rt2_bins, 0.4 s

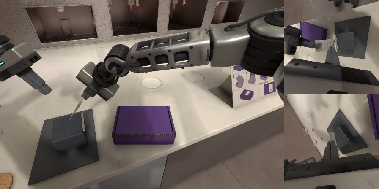R 483 185 229, 26 66 -71, -14 -70 -70, 0. L 444 280 281, 2 -41 -91, 1 91 -41, 0. Base. Head -1 38. Camera 126 -1 509, 79 -1 -62, -2 -100 0

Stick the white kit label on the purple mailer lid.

0 128 100 130 104 140 77 252 128 128 128 128 128 128 255 128 128 128 128 128
